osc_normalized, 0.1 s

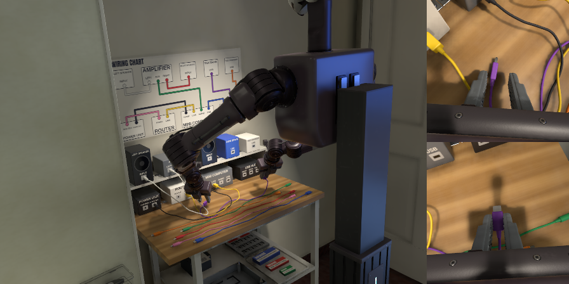R 489 -138 934, 57 -16 -81, -26 -96 0, 15. L 552 162 889, 34 -45 -82, -80 -60 0, 30. Base. Camera -699 907 1565, 81 -53 -27, -56 -82 -7

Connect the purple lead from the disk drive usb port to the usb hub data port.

[0.000, 0.000, 0.000, 0.000, 0.000, 0.000, 1.00, 0.033, -0.020, -0.024, 0.000, 0.003, -0.070, 0.71, 0.000, 0.000, 0.000]
